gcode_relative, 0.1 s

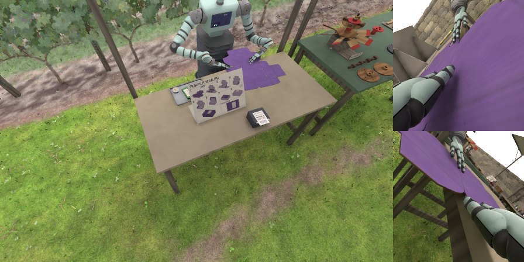R 430 -107 750, 10 21 -97, 42 88 23, 26, tips 46 87 62, 21 121 80, 3 131 83. L 428 245 750, 11 -22 -97, -43 87 -24, 25, tips 47 -87 63, 22 -120 81, 3 -130 85. Base. Camera 1731 -687 1964, -51 13 -85, 29 96 -3

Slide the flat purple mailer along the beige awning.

T1 G91 G1 X0.7 Y1.0 Z-0.1 A0.0 B0.0 C0.0 S10.9
T1 M100 (middle) -0.7 -1.2 0.9
T2 G91 G1 X0.5 Y1.2 Z-0.7 A0.0 B0.0 C0.0 S10.1
T2 M100 (index) 0.3 1.4 1.1
T2 M100 (middle) 0.5 0.9 0.9
